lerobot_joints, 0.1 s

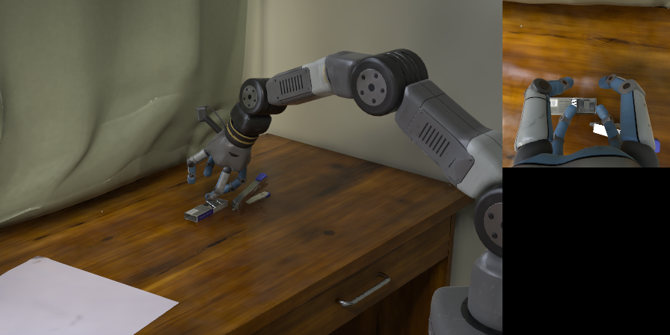R joints 48 52 61 10 35 118, 456 -447 45, 44 -33 -83, -90 -20 -40, 51, tips 0 -33 123, 33 0 123, 0 31 122, -31 0 122. Torso joints 47. Camera 437 1030 631, -4 -94 -35, -100 4 -1
{"j1.pos": 47.9, "j2.pos": 51.8, "j3.pos": 60.8, "j4.pos": 10.4, "j5.pos": 34.6, "j6.pos": 118.2, "grip.pos": 40, "thumb_x.pos": 0.0, "thumb_y.pos": -33.2, "thumb_z.pos": 123.0, "index_x.pos": 32.6, "index_y.pos": 0.0, "index_z.pos": 123.1, "middle_x.pos": 0.0, "middle_y.pos": 30.8, "middle_z.pos": 121.7, "ring_x.pos": -31.1, "ring_y.pos": 0.0, "ring_z.pos": 121.7, "t1.pos": 46.7}

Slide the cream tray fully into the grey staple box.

{"j1.pos": 48.0, "j2.pos": 52.6, "j3.pos": 58.4, "j4.pos": 10.3, "j5.pos": 36.8, "j6.pos": 118.6, "grip.pos": 49, "thumb_x.pos": 0.0, "thumb_y.pos": -37.6, "thumb_z.pos": 123.0, "index_x.pos": 37.7, "index_y.pos": 0.0, "index_z.pos": 123.0, "middle_x.pos": 0.0, "middle_y.pos": 38.2, "middle_z.pos": 123.2, "ring_x.pos": -37.5, "ring_y.pos": 0.0, "ring_z.pos": 123.4, "t1.pos": 46.7}
